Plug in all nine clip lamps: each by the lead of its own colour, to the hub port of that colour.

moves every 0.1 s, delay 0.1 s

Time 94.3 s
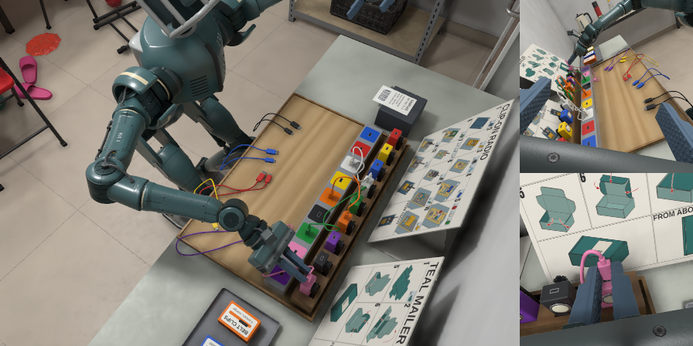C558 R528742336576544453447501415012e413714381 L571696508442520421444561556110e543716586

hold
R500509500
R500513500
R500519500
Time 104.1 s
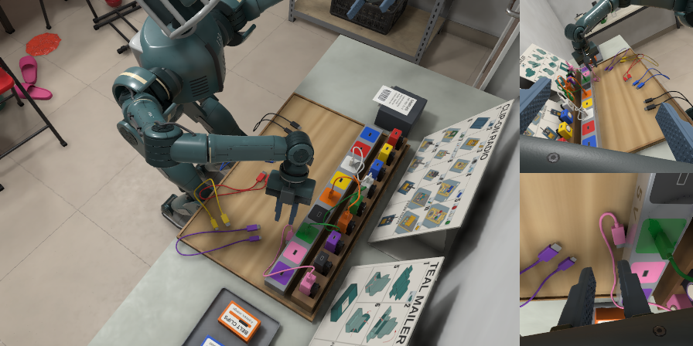C558 R516755377489593464596500471025e446699393 L571696508442520421444561556110e543716586

hold
hold
hold
R498508494495500501500
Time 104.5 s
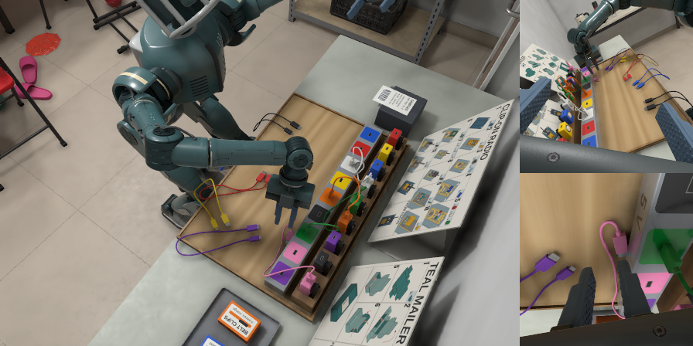C558 R516757377489593464596500471025e446700393 L571696508442520421444561556110e543716586

R497517488491500502500
R498520491493500502500
R500518497497501501500
R500513500
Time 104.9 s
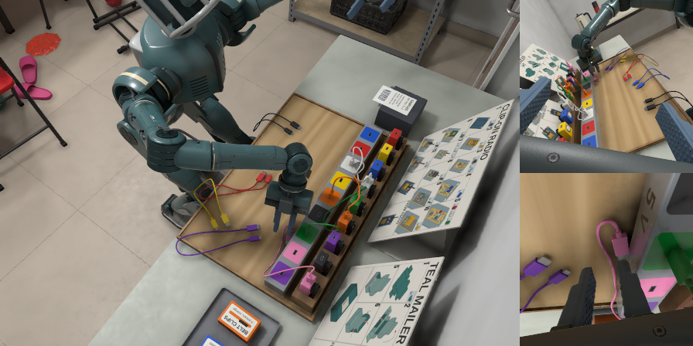C558 R515763373487589456596500471025e448701392 L571696508442520421444561556110e543716586

R499507500499500500500
R496503502
R493501505
R491501506
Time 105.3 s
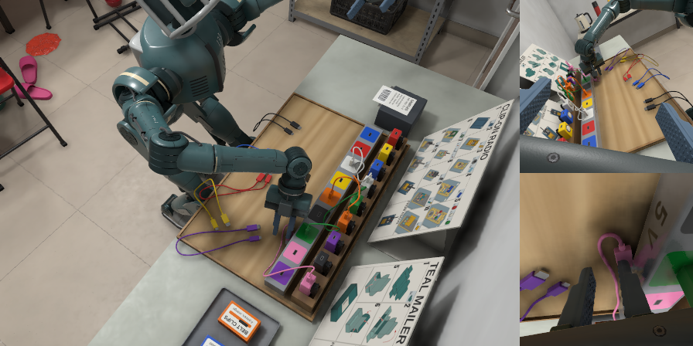C558 R514767373487588455596499471025e448703392 L571696508442520421444561556110e543716586

R491501506
R491501505
R492500505
R495495503501500501500
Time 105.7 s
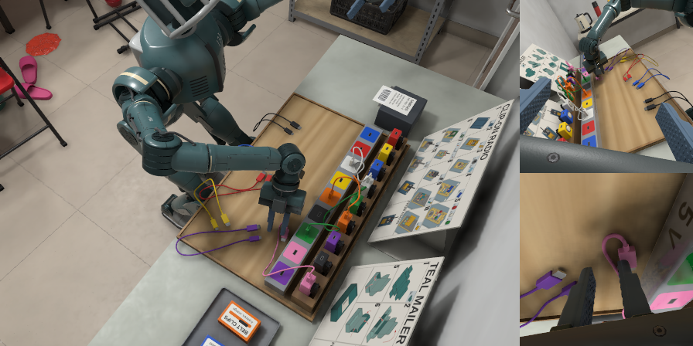C558 R510767376487588455596499471025e444702391 L571696508442520421444561556110e543716586

R499489501502500500500
R504485501505500498500
R507484501508500498500
R508488500506500498500
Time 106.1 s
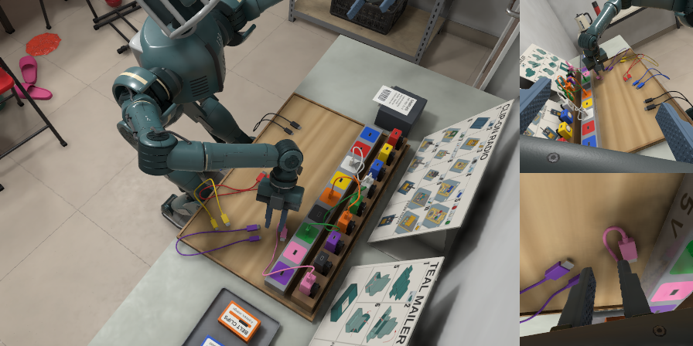C558 R510762377488591460596500471025e443701391 L571696508442520421444561556110e543716586

R507495500503500499500
R505499500
R502500500
hold
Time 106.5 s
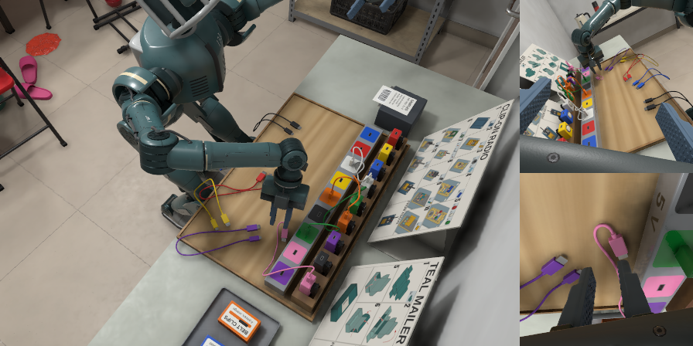C558 R513760377489593464596500471025e444701391 L571696508442520421444561556110e543716586

hold
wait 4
R504505497501496500500
R508510495502493500500
R508516495502491499500
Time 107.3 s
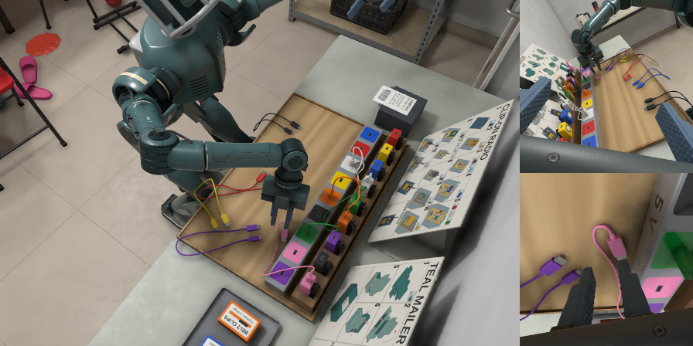C558 R514761376490593464597500475025e445702391 L571696508442520421444561556110e543716586

R507519497502490499500
R503517499501493500500
R501511500
R500505500
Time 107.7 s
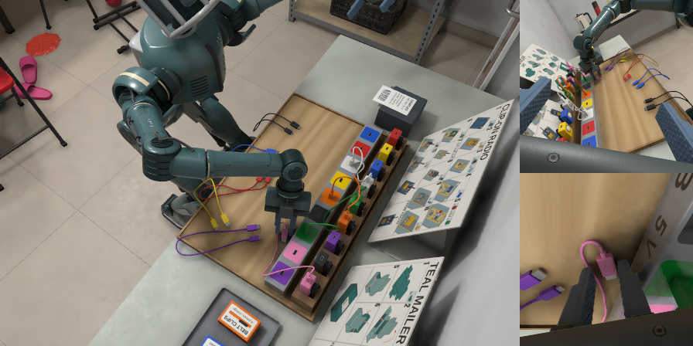C558 R516768375495594466599500486025e445705389 L571696508442520421444561556110e543716586

hold
hold
R500502500500500500475
hold
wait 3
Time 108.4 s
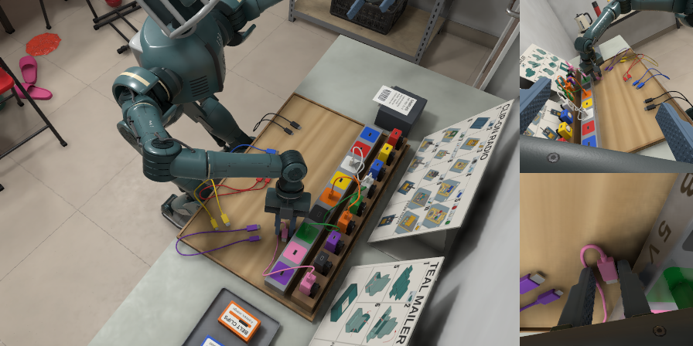C558 R516768375495594465599500486019e445705389 L571696508442520421444561556110e543716586

hold
hold
hold
R501499500
R501492500
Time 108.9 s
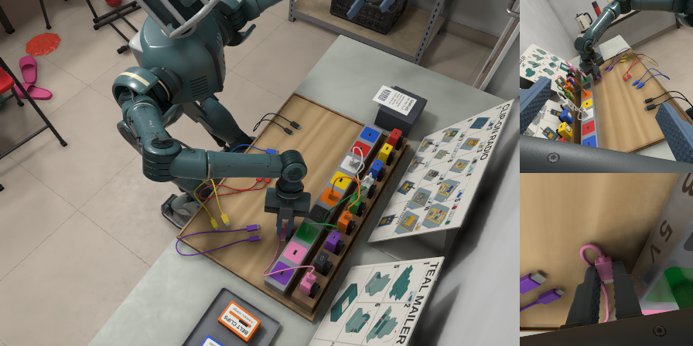C558 R516768375495594465599500486015e445705389 L571696508442520421444561556110e543716586

R500478500
R499463500501501499500
R499462500506507498500e498485506
R498473501513517497500
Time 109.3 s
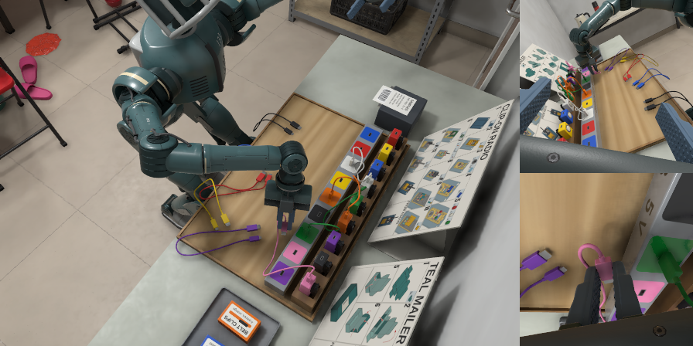C558 R516757375495594467599499484015e443702390 L571696508442520421444561556110e543716586

R497484502518524495500
R496490501519527492500
R496494499518527490500
R496497498517526488500
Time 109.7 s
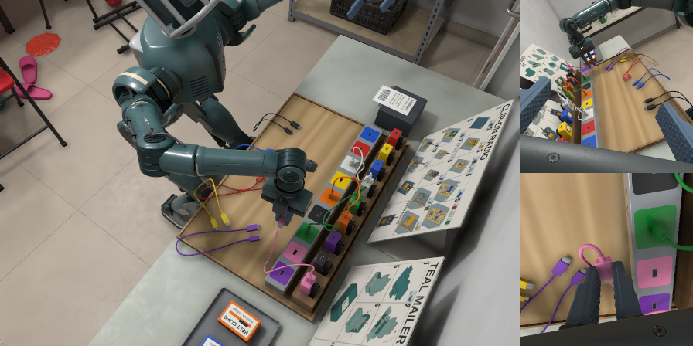C558 R515750376498600495586500449015e442701390 L571696508442520421444561556110e543716586

R496500496515526486500
R497502495514526485500
R498503496513526484500
R499504495511526482500
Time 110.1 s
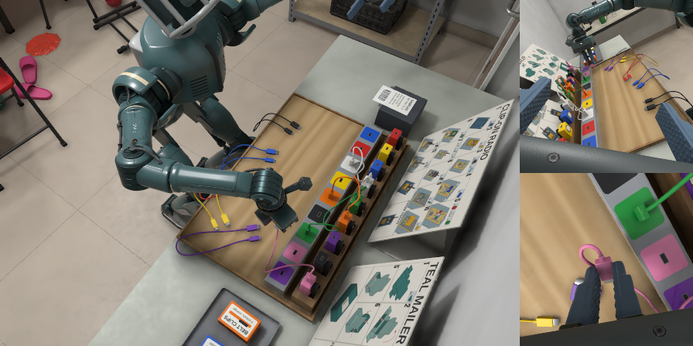C558 R513750374525595516555500416015e427708383 L571696508442520421444561556110e543716586

R500503493508526481500e457513493
R500503492507526481500
R501503490505526480500
R501503488502526479500
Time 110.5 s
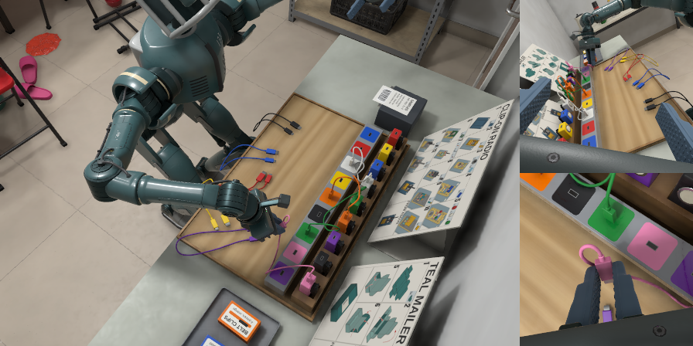C558 R514751370557582510517500401015e409715381 L571696508442520421444561556110e544716586

R502502487500526479500
R505501486499526480500
R507501486498525481500
R507500488496522483500
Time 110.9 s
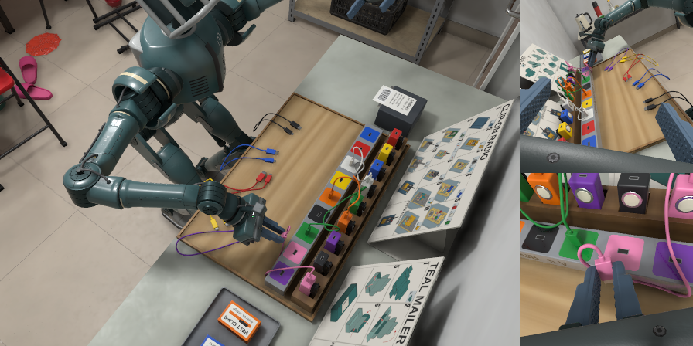C558 R516752364578560482477500403015e397721381 L571696508442520421444561556110e544716586

R507499489495519485500
R507498489494518487500
R508498489494517488500
R509498491496512491500
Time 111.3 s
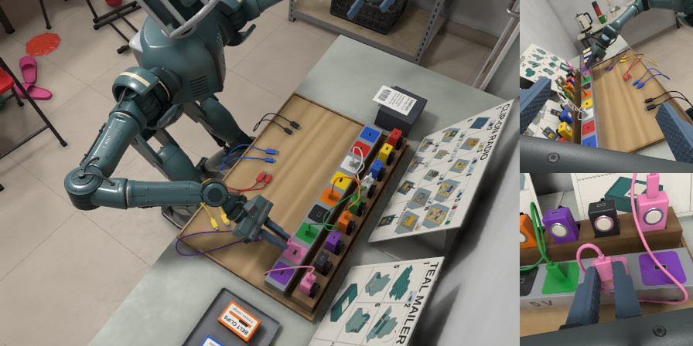C558 R518752360580544459455500411015e398723381 L571696508442520421444561556110e544716586

R510500493498505496500
R507500495499502499500e509495499
hold
hold
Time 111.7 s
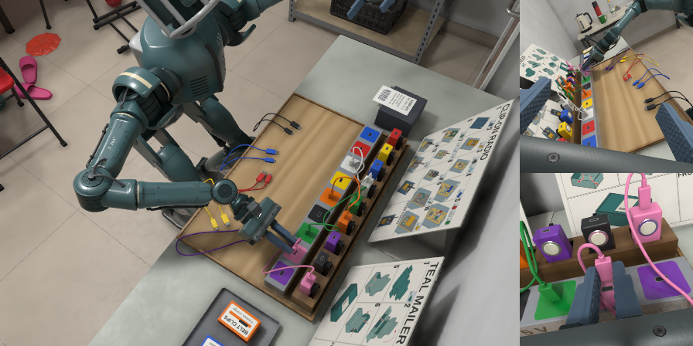C558 R522752358579538451447500415015e403723380 L571696508442520421444561556110e543716586

hold
R501504502500500499500
R502507504
R502508503
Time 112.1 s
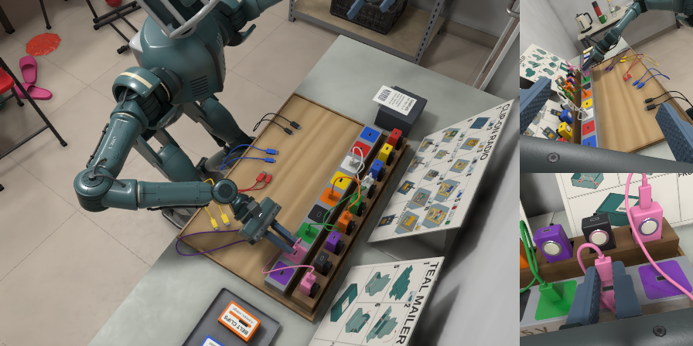C558 R522754359579537451447501415015e404723380 L571696508442520421444561556110e543716586

R501506501
R500506500
R500507500
R499511500
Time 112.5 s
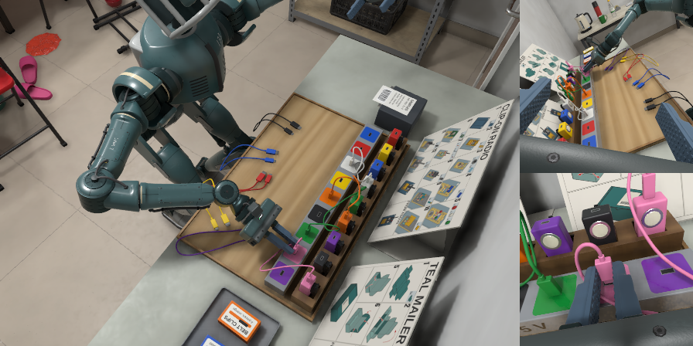C558 R522756359579537451447501415015e404724380 L571696508442520421444561556110e543716586

R499515500500500500500
R499517500
R499516500
R499510500
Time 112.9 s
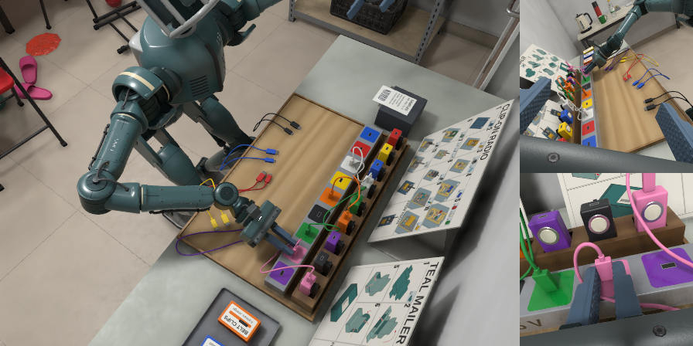C558 R522758359580534451447501415015e404726379 L571696508442520421444561556110e544716586

R500506500
R500502500
R500500500
hold
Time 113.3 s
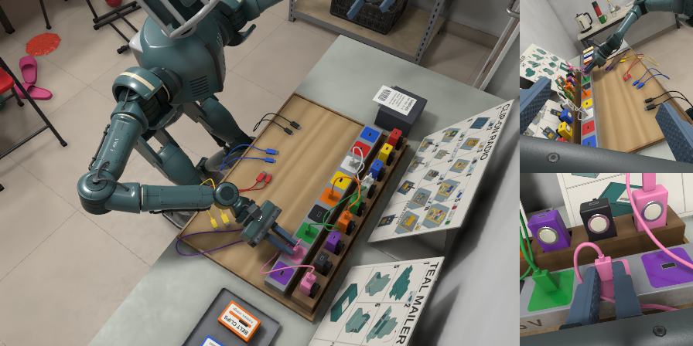C558 R522758359579536451447501415015e404725379 L571696508442520421444561556110e543716586

R499499500
hold
hold
R499499500500500500510
R499499500500500500506
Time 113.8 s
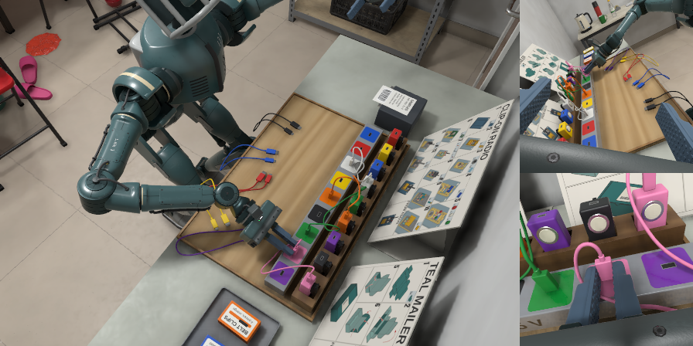C558 R522758359579537451448501415016e404725379 L571696508442520421444561556110e543716586

hold
hold
R496499503
R489497507
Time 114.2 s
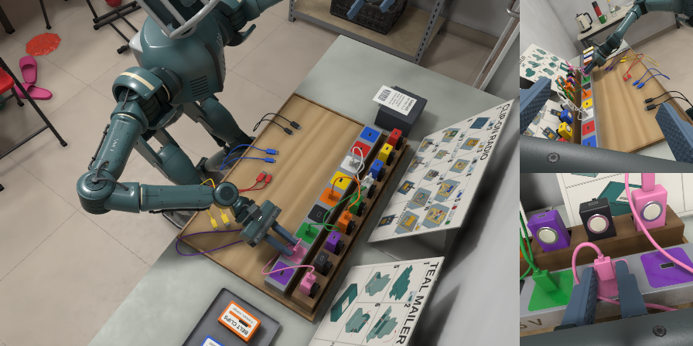C558 R522758360579537451448501415020e403725380 L571696508442520421444561556110e543716586

R479493513500501500500
R468489519501503501500
R468490518504509505500e482497505
R477496509509518510500e508487499
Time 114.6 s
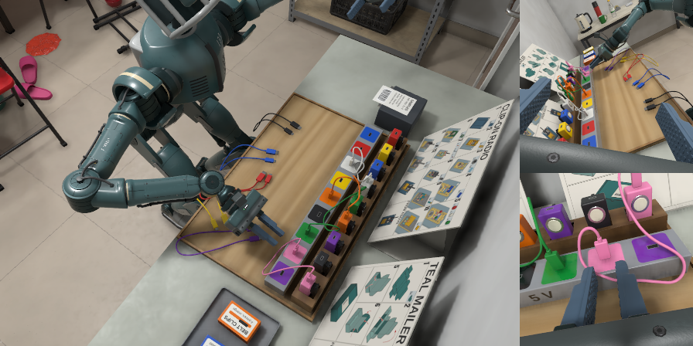C558 R509754366575541447442501419021e394726382 L571696508442520421444561556110e543716586

R486501503513525513500e531478495
R488503502515527513500
R488502503515527512500
R488501504516527510500
